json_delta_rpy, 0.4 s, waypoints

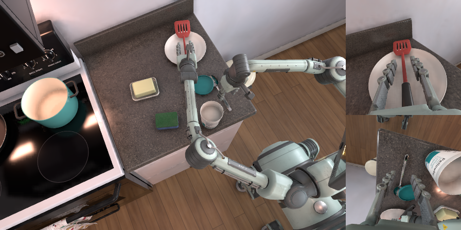R 507 221 77, 11 0 -99, -2 100 0, 45. L 832 261 40, 87 -33 -36, -33 -94 6, 41. Camera 155 551 1007, 36 -9 -93, -41 -91 -7

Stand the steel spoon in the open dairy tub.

{"right": {"position": {"x": 0.0, "y": 0.0, "z": -9.0}}, "left": {"position": {"x": -2.8, "y": 0.5, "z": 7.9}, "rotation": {"roll": 0.0, "pitch": 0.1, "yaw": 0.0}, "grip": 0.39}}
